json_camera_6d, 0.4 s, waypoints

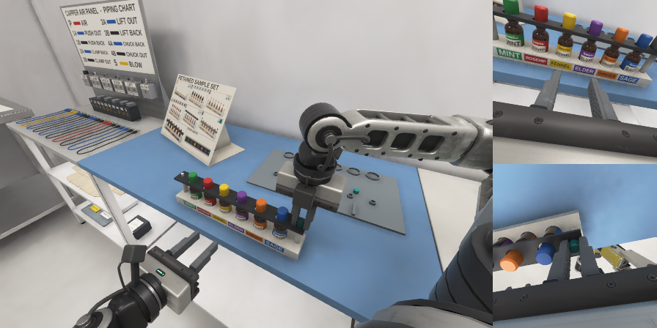R 115 118 414, 0 83 55, 86 28 -42, 14. L -93 170 428, 50 -32 80, 86 28 -43, 41. Base. Camera 422, 0 -84 -55
{"right": {"position": [0.115, 0.118, 0.414], "rotation": [0.504, -0.478, 0.719, 0.864, 0.278, -0.421], "gripper": 0.014}, "left": {"position": [-0.093, 0.170, 0.428], "rotation": [0.088, -0.905, -0.417, 0.861, 0.280, -0.425], "gripper": 0.041}, "base": [0.000, 0.000, 0.000]}

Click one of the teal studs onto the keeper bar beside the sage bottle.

{"right": {"position": [0.115, 0.116, 0.413], "rotation": [0.504, -0.472, 0.723, 0.864, 0.276, -0.422], "gripper": 0.000}, "left": {"position": [-0.093, 0.169, 0.429], "rotation": [0.089, -0.905, -0.416, 0.861, 0.280, -0.425], "gripper": 0.041}, "base": [0.000, 0.000, 0.000]}
